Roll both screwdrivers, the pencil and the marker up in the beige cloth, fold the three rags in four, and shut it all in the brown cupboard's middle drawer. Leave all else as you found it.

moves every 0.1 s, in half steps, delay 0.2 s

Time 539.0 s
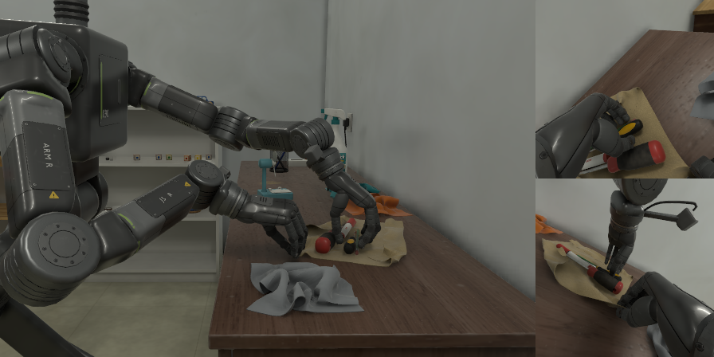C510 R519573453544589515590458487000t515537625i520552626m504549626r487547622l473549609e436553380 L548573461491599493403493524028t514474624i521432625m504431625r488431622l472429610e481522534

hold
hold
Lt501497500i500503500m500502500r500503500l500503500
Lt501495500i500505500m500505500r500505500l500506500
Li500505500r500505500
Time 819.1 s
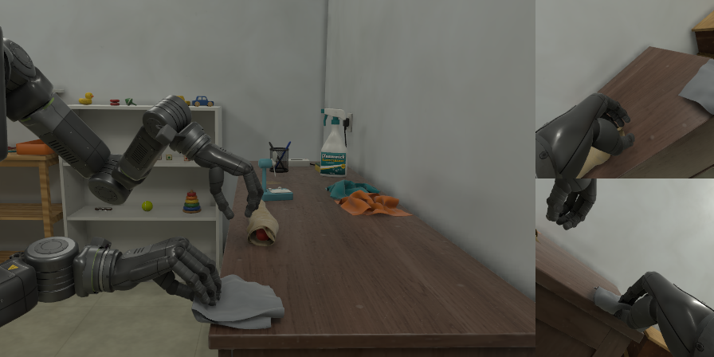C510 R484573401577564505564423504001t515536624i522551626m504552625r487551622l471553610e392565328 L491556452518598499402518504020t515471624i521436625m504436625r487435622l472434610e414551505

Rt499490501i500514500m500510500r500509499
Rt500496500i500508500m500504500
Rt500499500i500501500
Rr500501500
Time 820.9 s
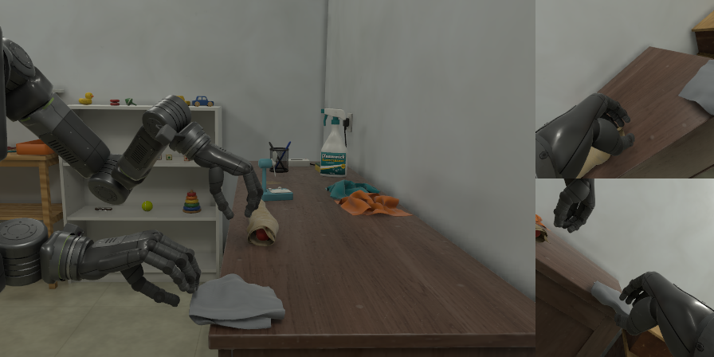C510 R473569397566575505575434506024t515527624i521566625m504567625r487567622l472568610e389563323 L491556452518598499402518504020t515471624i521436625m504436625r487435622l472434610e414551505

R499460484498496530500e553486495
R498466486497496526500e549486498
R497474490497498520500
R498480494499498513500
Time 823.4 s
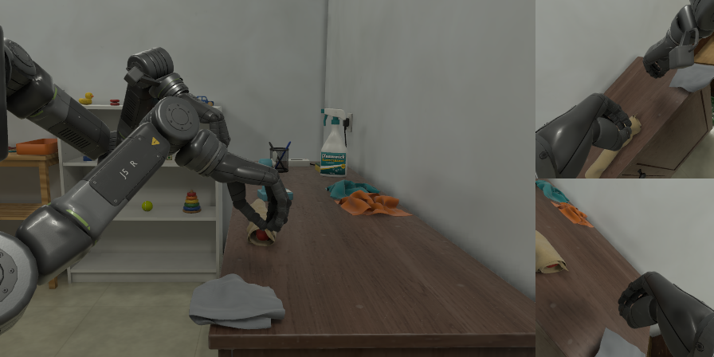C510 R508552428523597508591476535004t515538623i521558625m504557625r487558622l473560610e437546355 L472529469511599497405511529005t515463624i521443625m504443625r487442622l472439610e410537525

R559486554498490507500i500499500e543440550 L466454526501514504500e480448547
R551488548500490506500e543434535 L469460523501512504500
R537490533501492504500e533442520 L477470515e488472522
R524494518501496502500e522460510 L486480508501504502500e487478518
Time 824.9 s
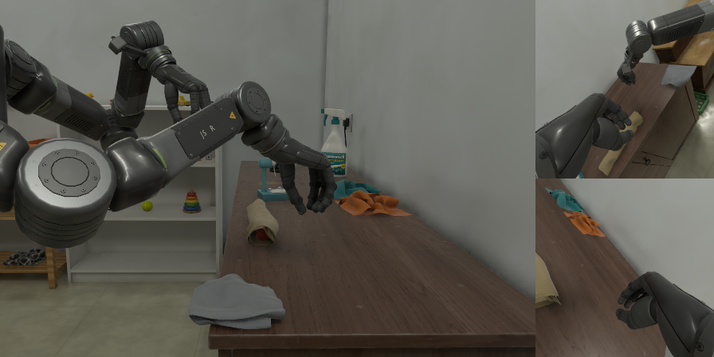C510 R523550442516598508588483545006t515536624i521557625m504557625r487558622l473560610e449529366 L463518476508600496408509539006t515464624i521443625m504442625r487442622l472439610e406525536

hold
hold
B502505500
B505513500
B509522500
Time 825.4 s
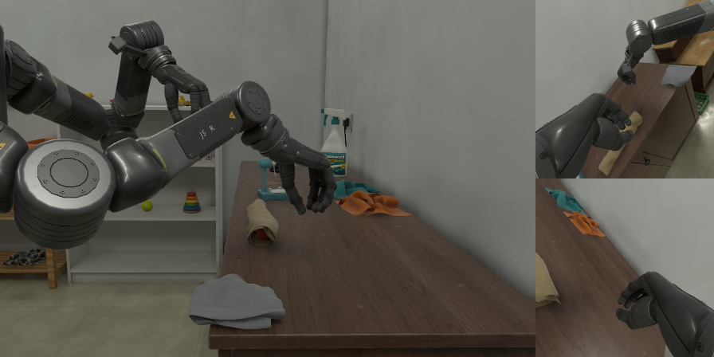C510 R523550442516598508588483544006t515536624i521557625m504557625r487558622l473560610e449529367 L463518476508600497408508539006t515464624i521443625m504442625r487442622l472439610e406525536

B513531500
R502500506 B517539500
B520546501
B522552501
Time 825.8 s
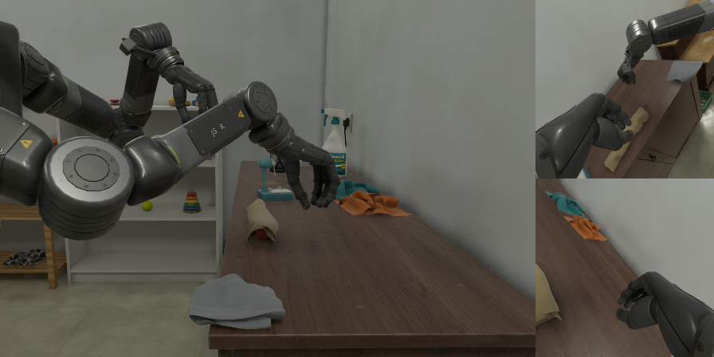C510 R528549454516598508588483544006t515536624i521557625m504557625r487558622l473560610e454529379 L468518489508600497408509539006t515464624i521443625m504442625r487442622l472439610e410525549

B524556500
B525559500
B525561501
B525560501
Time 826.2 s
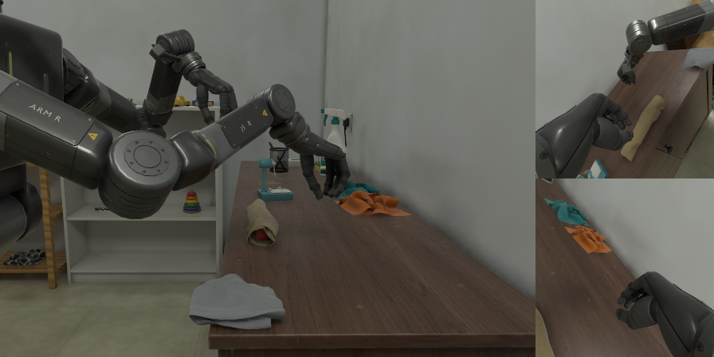C510 R539550482515599508588483545006t515536624i521557625m504557625r487558622l473560610e463529403 L479518517508600497408508539006t515464624i521443625m504442625r487442622l472439610e420525572

B525559500
B524556500
B522552500
B520546500
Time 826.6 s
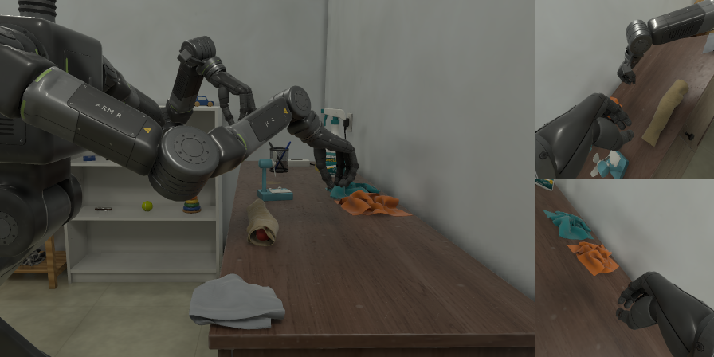C510 R547550504515599507588483545006t515536624i521557625m504557625r487558622l473560610e473529428 L487518539508600496408509539006t515464624i521443625m504442625r487442622l472439610e429525598

B517539500
B513532501
B510524501
B506514500
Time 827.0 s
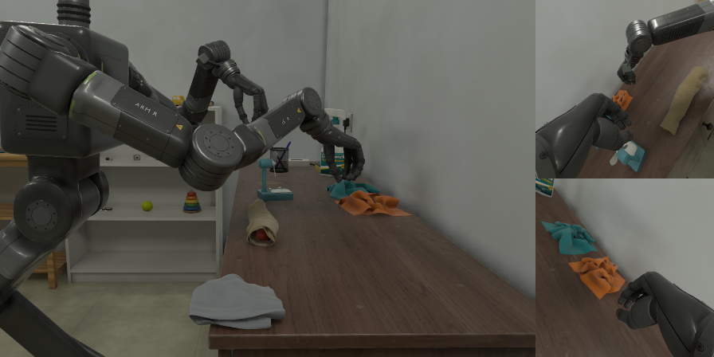C510 R554550523515599508588483545006t515536624i521557625m504557625r487558622l473560610e480529446 L495518558508600496408508539006t515464624i521443625m504442625r487442622l472439610e436525615

B503506500
hold
hold
hold
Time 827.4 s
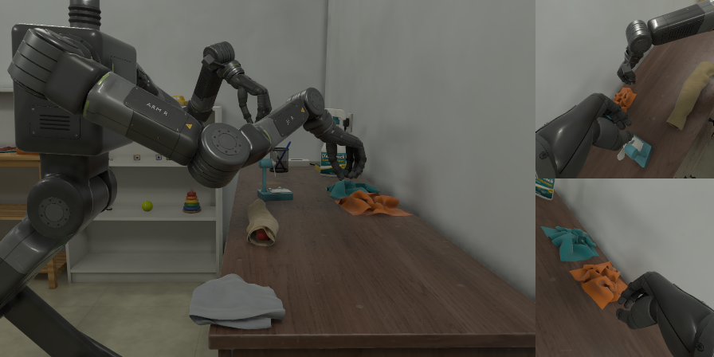C510 R555550526515599508588483545006t515536624i521557625m504557625r487558622l473560610e481529450 L495518560508600497408509539006t515464624i521443625m504442625r487442622l472439610e438525619

hold
hold
hold
hold
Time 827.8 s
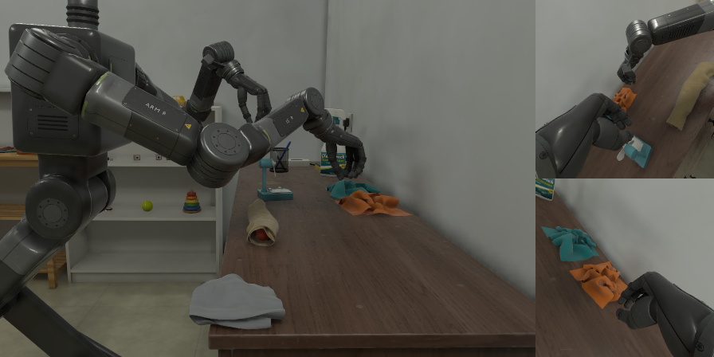C510 R555550526515599508588483545006t515536624i521557625m504557625r487558622l473560610e481529450 L495518561508600496408508539006t515464624i521443625m504442625r487442622l472439610e437525619

R499498498
R500502500
R505506505e507488502
R513516509e511478503
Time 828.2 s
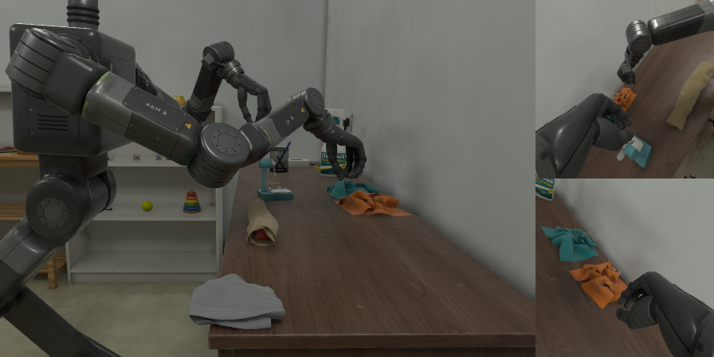C510 R556550526515599508588483545006t515536624i521557625m504557625r487558622l473560610e481529451 L495518560508600497408509539006t515464624i521443625m504442625r487442622l472439610e437525619

R522522512501500502500e513470511
R527532515499500502500e513468523
R533536520499500502500e510466535
R533540520499502502500e508464541 L498498499
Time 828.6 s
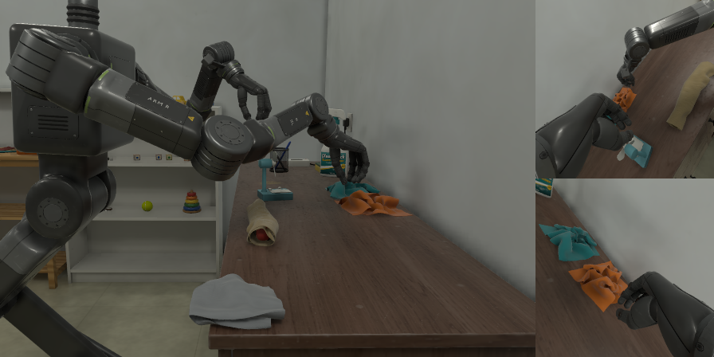C510 R560556529514599507588484545006t515536624i521557625m504557625r487558622l473560610e483524452 L495518560508600497408508539006t515464624i521443625m504442625r487442622l472439610e437525619

R533540520e504466549
R525542516e499472548
R520546511500500500500e495478547
R510544507e493486540
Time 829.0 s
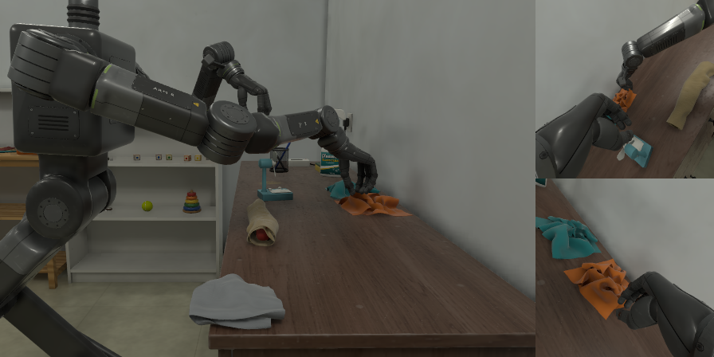C510 R566563533513599506588486545006t515536624i521557625m504557625r487558622l473560610e484517461 L495518561508600497408508539006t515464624i521443625m504442625r487442622l472439610e437525619

R505542505e493492533
R502530501e493496525
R502518499e495496518
R499506498e497496511
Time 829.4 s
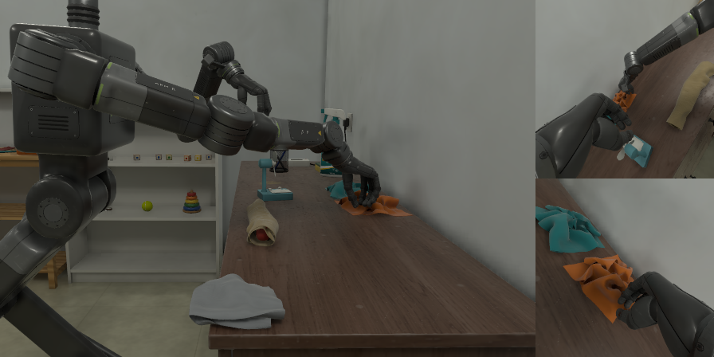C510 R568572534512599506588486545006t515536624i521557625m504557625r487558622l473560610e483515467 L495518561508600497408508539006t515464624i521443625m504442625r487442622l472439610e437525619

hold
hold
hold
hold
hold
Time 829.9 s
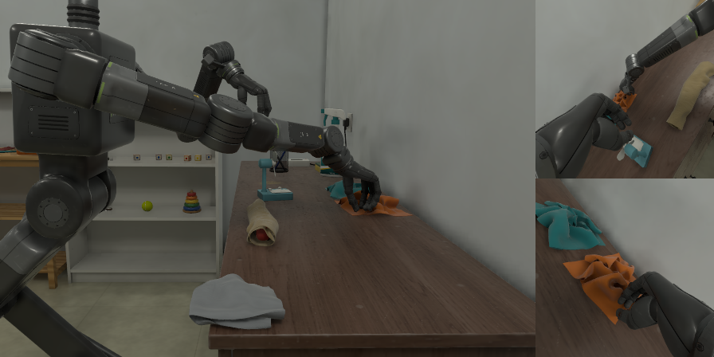C510 R568573534513599506588486544006t515536624i521557625m504557625r487558622l473560610e483515468 L495518561508600497408509539006t515464624i521443625m504442625r487442622l472439610e437525619

R496496499
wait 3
R498500499
R499504498
R499506498
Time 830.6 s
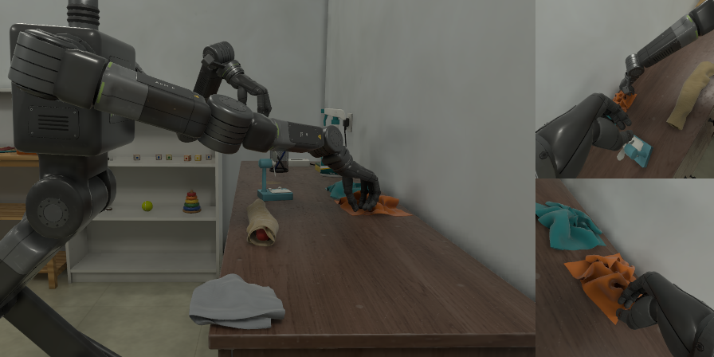C510 R568573534513599506588486544006t515536624i521557625m504557625r487558622l473560610e483515468 L495518561508600497408509539006t515464624i521443625m504442625r487442622l472439610e437525619

R499508498
R498506499
R498504499
hold
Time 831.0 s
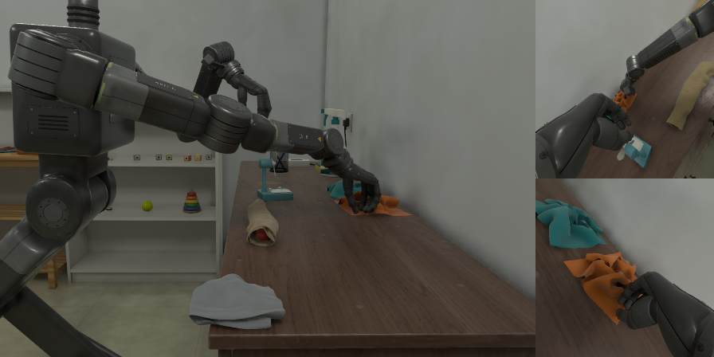C510 R568574535513599506588486545006t515536624i521557625m504557625r487558622l473560610e482515470 L495518561508600497408509539006t515464624i521443625m504442625r487442622l472439610e437525619

hold
hold
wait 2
R497500497
hold
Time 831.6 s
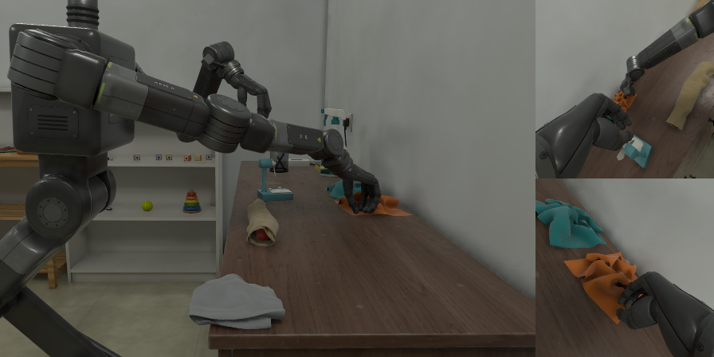C510 R568575535513599506588486544006t515536624i521557625m504557625r487558622l473560610e482515471 L495518561508600497408509539006t515464624i521443625m504442625r487442622l472439610e437525619

hold
hold
R498500494
R499500488
R497500474
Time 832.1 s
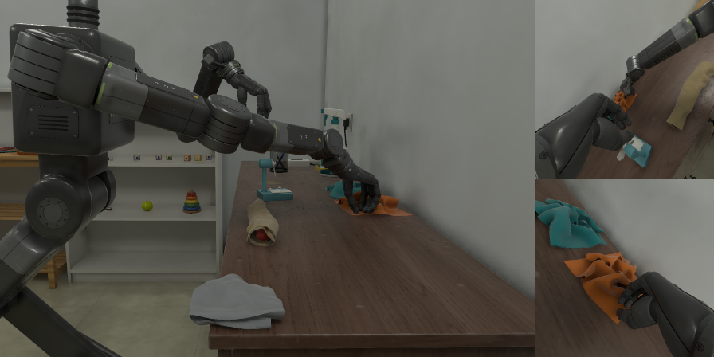C510 R568575534513599506588486545005t515537624i521557625m504557625r487558622l473560610e482515470 L495518561508600496408509539006t515464624i521443625m504442625r487442622l472439610e437525619

R496502457
R494502443
R493504433
R494504427
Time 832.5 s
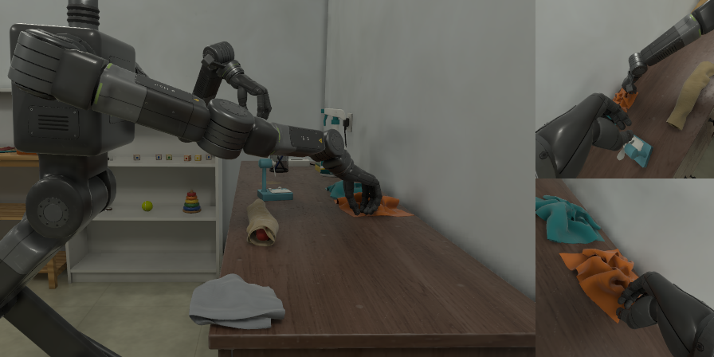C510 R568575527513599506588486544004t516538624i521557625m504557625r487558622l473560610e484518460 L495518560508600497408509539006t515464624i521443625m504442625r487442622l472439610e437525619

R493504425t499497501
R493506423501500502500t498496501
R493506423
R493506423t498494502
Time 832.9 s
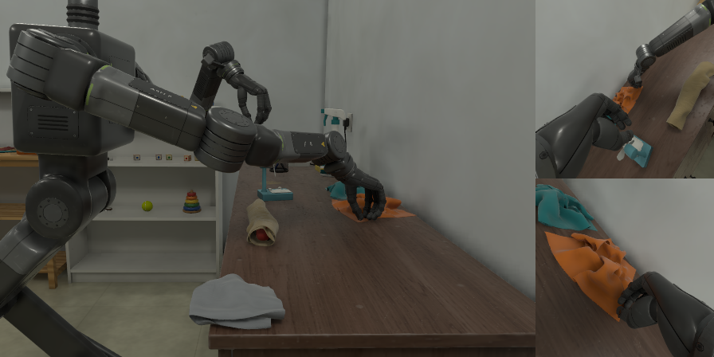C510 R567575515513599507588486544003t516539624i521557625m504557625r487558622l473560610e485522444 L495518561508600496408509539006t515464624i521443625m504442625r487442622l472439610e437525619

R493506423
R494508423t497493502
R494508423t497492502
R493508423t497491502
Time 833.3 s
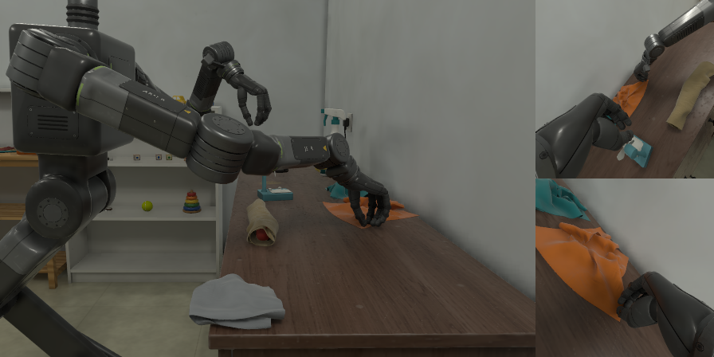C510 R566575501513599507588486544002t516540624i521557625m504557625r487558622l473560610e484524431 L495518561508600496408509539006t515464624i521443625m504442625r487442622l472439610e437525619

R493510423
R493510423t497490502
R493510423t496490502
R489510424t496490502
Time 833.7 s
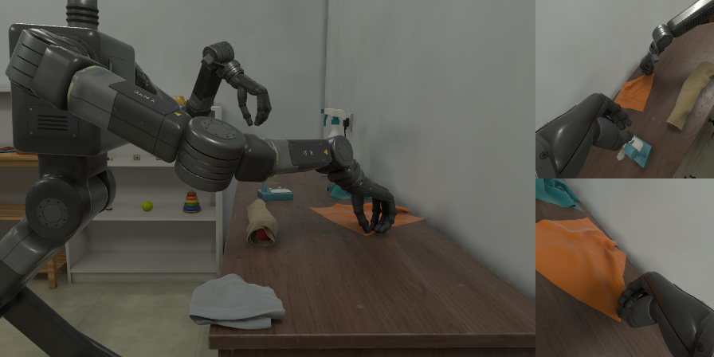C510 R565575486513599507588486544004t516538624i521557625m504557625r487558622l473560610e481524419 L495518561508600496408509539006t515464624i521443625m504442625r487442622l472439610e437525619

R485510425t496490501
R478512431
R472512437
R461510443t497490502
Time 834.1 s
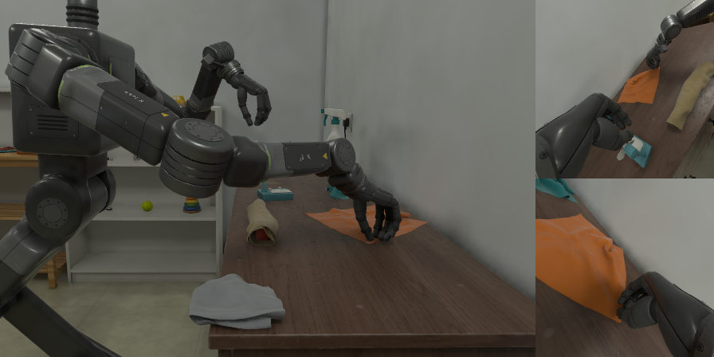C510 R563575475513599507588486544005t514537624i521557625m504557625r487558622l473560610e477524409 L495518560508600496408509539006t515464624i521443625m504442625r487442622l472439610e437525619

R452510447
R443512454t499490503
R438512459
R435514460
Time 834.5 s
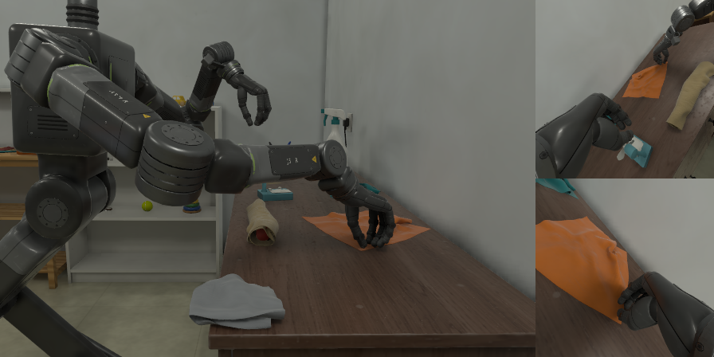C510 R554575465513599507588485544005t513537624i521557625m504557625r487558622l473560610e470525398 L495518560508600496408509539006t515464624i521443625m504442625r487442622l472439610e437525619

R433514463t501490502
R431514464
R429514464
R434514465t501488503
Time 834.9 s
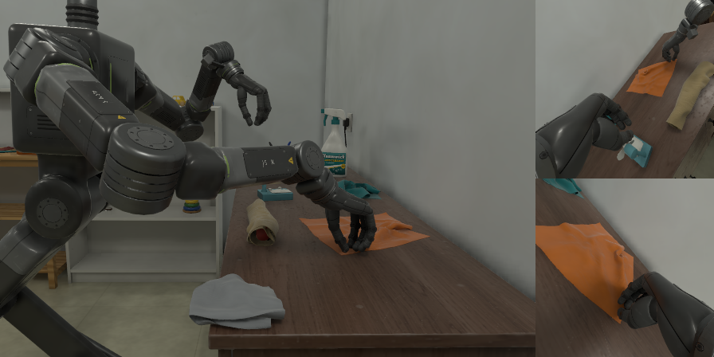C510 R542575458513599507588485544004t514538624i521557625m504557625r487558622l473560610e461525388 L495518560508600496408509539006t515464624i521443625m504442625r487442622l472439610e437525619

R439514468t501487503
R451514474t501487503
R463514481
R478514490t501486503
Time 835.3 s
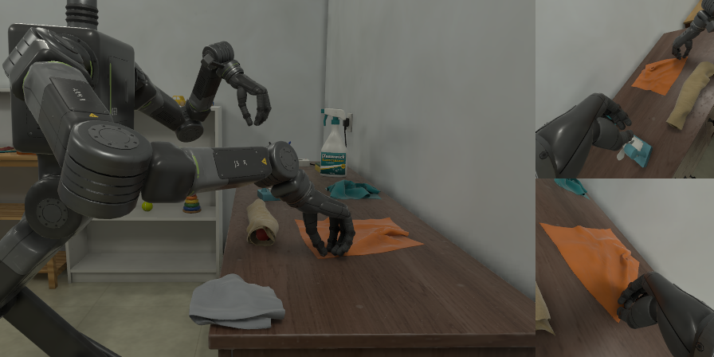C510 R532575453513599507588485544004t515538624i521557625m504557625r487558622l473560610e453524380 L495518560508600497408509539006t515464624i521443625m504442625r487442622l472439610e437525619

R490512493
R493510496t500485503
hold
hold
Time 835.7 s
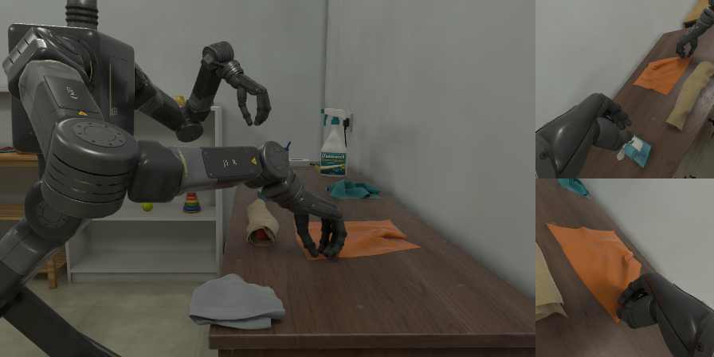C510 R530575452513599507588485544005t516537624i521557625m504557625r487558622l473560610e452523379 L495518560508600497408509539006t515464624i521443625m504442625r487442622l472439610e437525619

hold
R499498498
R501496498
R508482500t500491501
R516468504t500497500
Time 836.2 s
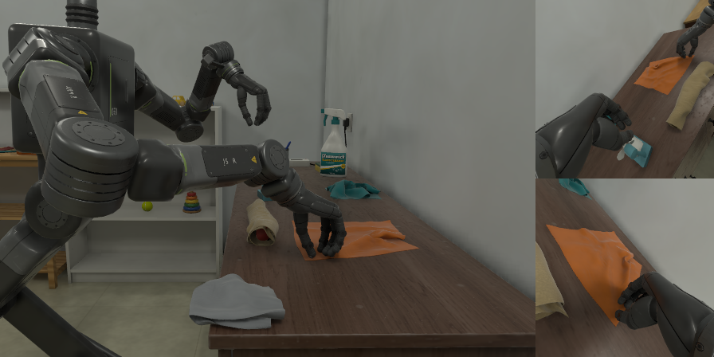C510 R530574452512599506589486544015t515527626i521557625m504557625r487558622l473560610e452523378 L495518560508600497408509539006t515464624i521443625m504442625r487442622l472439610e437525619

R532460510501502498500t499504499
R546468516501506496500t500510498
R560482520502508493500t500510498
R567492522502510493500
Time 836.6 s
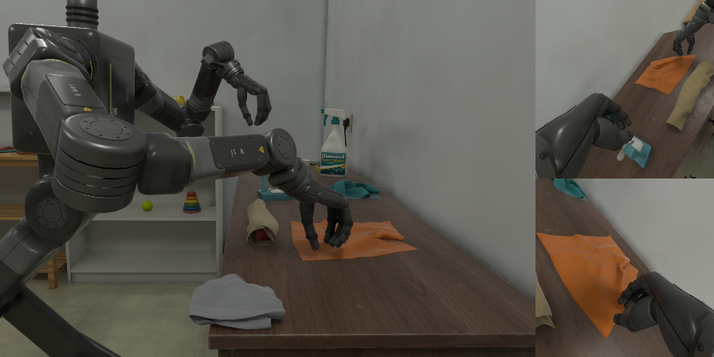C510 R536568454513599507589485543013t515529626i521557625m504557625r487558622l473560610e456522381 L495518560508600497408509539006t515464624i521443625m504442625r487442622l472439610e437525619

R571498521502510493500t500504499
R571498523502510491500t500502500
R569498524502510491500
R569496524504510491500
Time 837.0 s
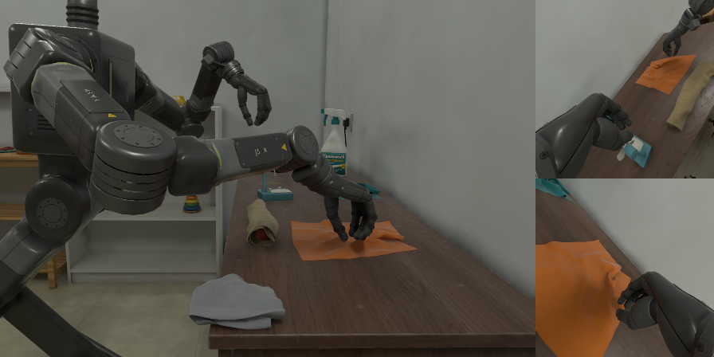C510 R551568459519598507591480536006t515536624i521557625m504557625r487558622l473560610e463525389 L495518560508600497408508539006t515464624i521443625m504442625r487442622l472439610e437525619

R571496523504512491500e538504552
R569498522504512491500
R569498522502510491500
R569500522502510493500
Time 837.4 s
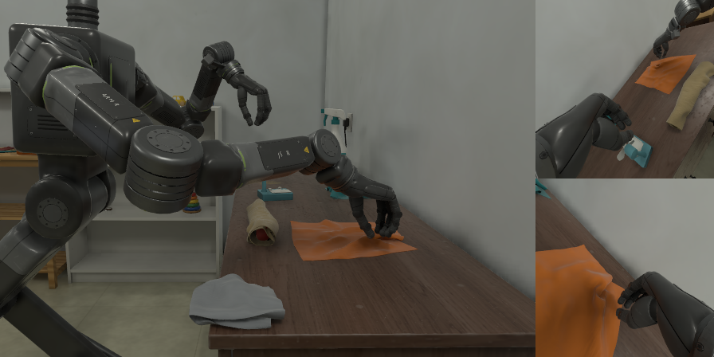C510 R565567463524597508592475529006t515536625i521557625m504557625r487558622l473560610e470526399 L495518560508600497408508539006t515464624i521443625m504442625r487442622l472439610e437525619

R566504521502510493500
R560510520502510493500
R546524516
R534532509501502496500
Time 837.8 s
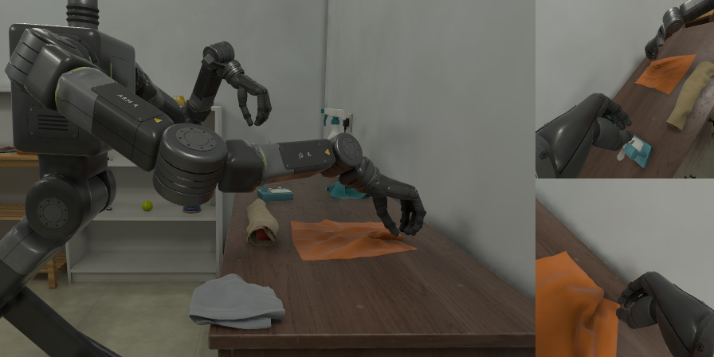C510 R577569467528596507593471524006t515536625i521557625m504557625r487558622l473560610e477527412 L495518560508600497408508539006t515464624i521443625m504442625r487442622l472439610e437525619

R521530502
R511522501
hold
R499502498
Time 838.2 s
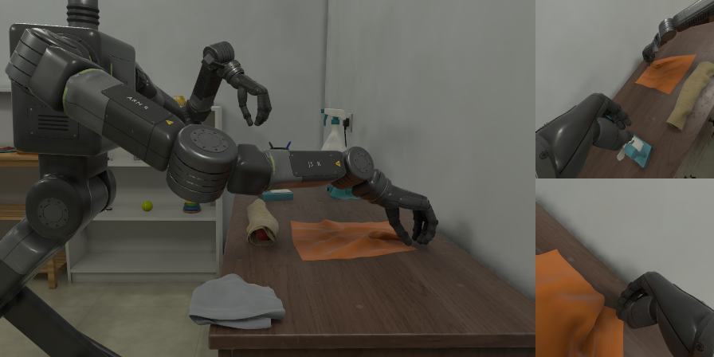C510 R582574469530595507592469523005t515537624i521557625m504557625r487558622l473560610e479528418 L495518560508600497408509539006t515464624i521443625m504442625r487442622l472439610e437525619

Rt500499500
hold
Rt500498500
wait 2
Rt499497501
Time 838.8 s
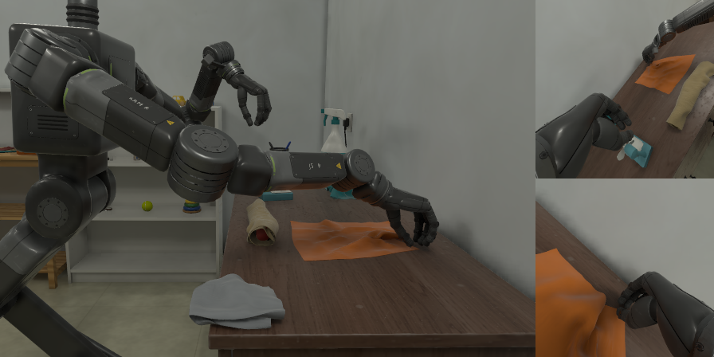C510 R583574469530595507592469523005t515537624i521557625m504557625r487558622l473560610e479528419 L495518560508600497408509539006t515464624i521443625m504442625r487442622l472439610e437525619

hold
R499500498
R499498498
hold
R499500498t500497501
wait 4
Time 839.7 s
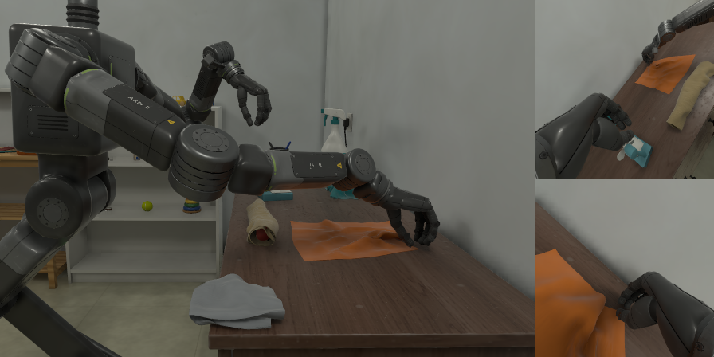C510 R583574469530595507592469523006t515536625i521557625m504557625r487558622l473560610e479527419 L495518560508600497408509539006t515464624i521443625m504442625r487442622l472439610e437525619

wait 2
R497502497t499498500
R498502492
R498500486
R500500479
R502500470t499498501
R503502466
R504500462
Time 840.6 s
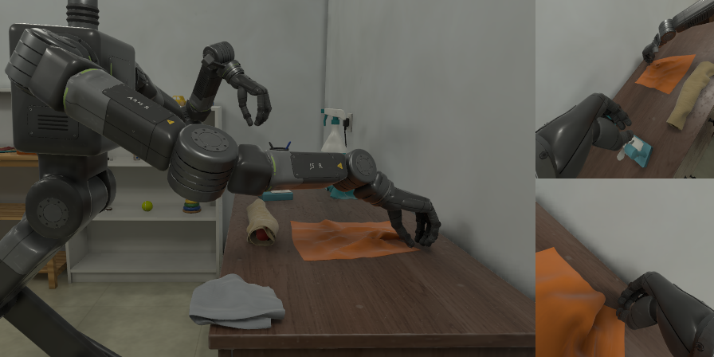C510 R583574467530595507592469523006t515536624i521557625m504557625r487558622l473560610e479527418 L495518561508600497408509539006t515464624i521443625m504442625r487442622l472439610e437525619

R504502463
R503502460
R504502462
R502502462
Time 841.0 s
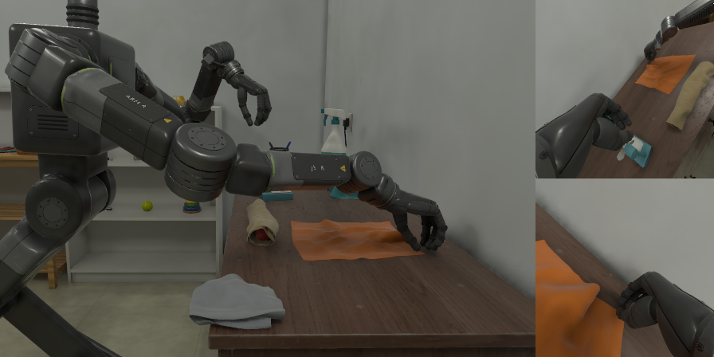C510 R584574461530595507592469523005t515537624i521557625m504557625r487558622l473560610e478526415 L495518560508600497408509539006t515464624i521443625m504442625r487442622l472439610e437525619

R503502466
R501502473499502498500t498496500
R500502479
R499502488
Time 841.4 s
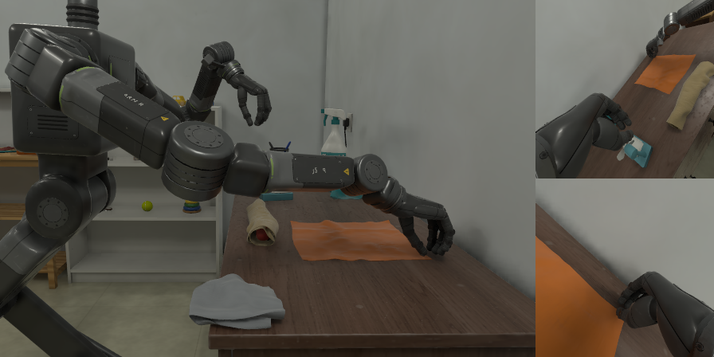C510 R585574454530595507592469522005t515537624i521557625m504557625r487558622l473560610e478526412 L495518560508600497408509539006t515464624i521443625m504442625r487442622l472439610e437525619

Rt499496501
hold
hold
R498486499501498502500
R499476496
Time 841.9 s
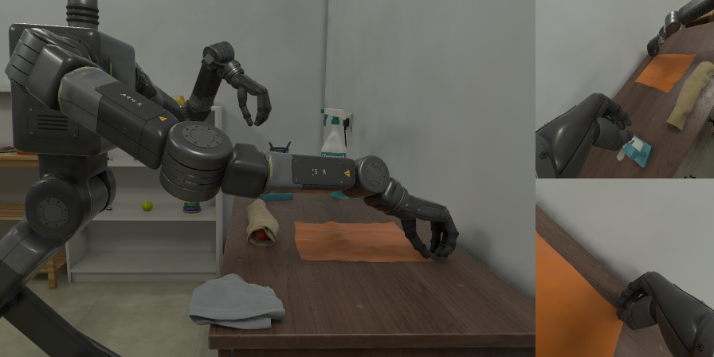C510 R585574453531595507592469522005t515537624i521557625m504557625r487558622l473560610e477526412 L495518560508600497408509539006t515464624i521443625m504442625r487442622l472439610e437525619

R499476498t499497501
R498488499t500501500
Rt501503499
hold
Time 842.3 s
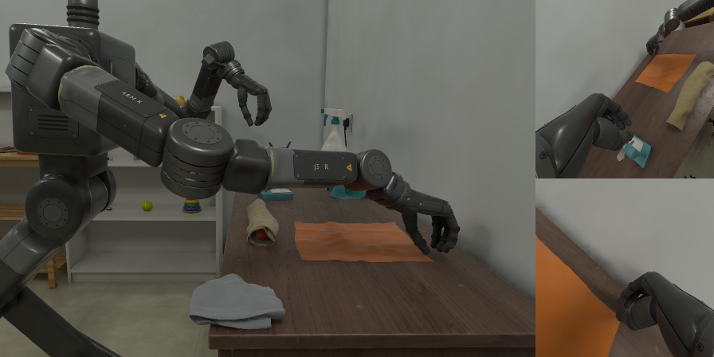C510 R585571452530595507592469523008t514534625i521557625m504557625r487558622l473560610e478524411 L495518560508600497408509539006t515464624i521443625m504442625r487442622l472439610e437525619

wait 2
R498494499t500496500i500504500m500504500r500503500l500504500 L502498493t500502500i500497500m500498500r500497500l500498500
R496488499t500490500i500510500m500510500r500509500l500507500 L509500487500498500500t500508500i500492500m500492500r500492500l500493500
R494478500t500486500i500515500m500514500r501509500l499513500 L518502474501494502500t500513500i500487500m500487500r500488500l500489500
R492472500t500483500i500517500m500517500r501512500l500513500 L527506465501492502500t500517500i500484500m500486500r500485500l499484500
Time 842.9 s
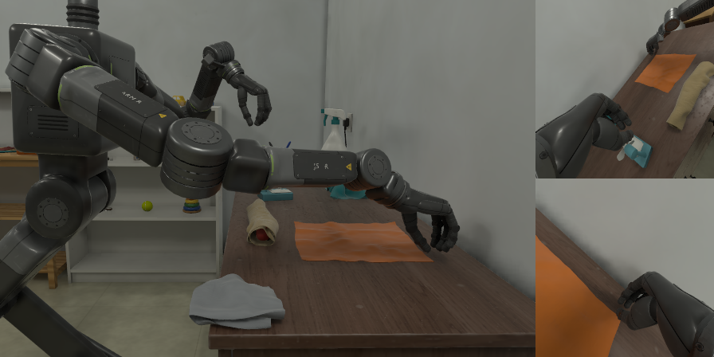C510 R585571452530595507592469523009t515535624i521559625m504559625r487560622l473562610e477524410 L496518560508600497408508539009t515465624i521441625m504441625r487441622l472438610e438525619

R486472502501502502500t500482500i500518500m500516500r500515500l500517500 L535512457501492502500t500518500i500482500m500485500r500483500l500487500
R481476499499504504500t500482500i500518500m500518500r500520500l500518499 L541520453501492502500t500518500i500482500m500483500r501487500l500482499
R477484498500504506500t500486500i500513500m500514500r500517500l500515498 L543526452501492502500t500515500i500485500m500483500r500486500l501486499
R473490499500504508500r500511500 L543530452500494500500m500489500r500489500
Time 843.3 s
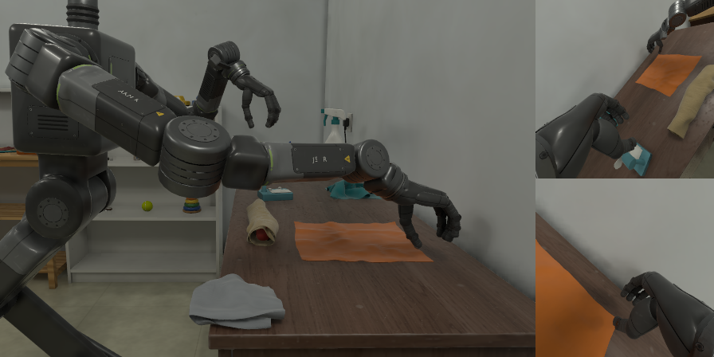C510 R583566453529596507593470522056t515512624i521583625m504582625r488580622l472584610e477523408 L503521552506600497406507533053t515487625i521419626m504421626r488420622l472418610e447526612

R471494502500504508500m500503500 L543532454500494500500l501496499
R471492502500504508500 L543532454498494501500
R473494501500504508500 L541530455498492501500
R473494501500504508500 L541530455498492501500
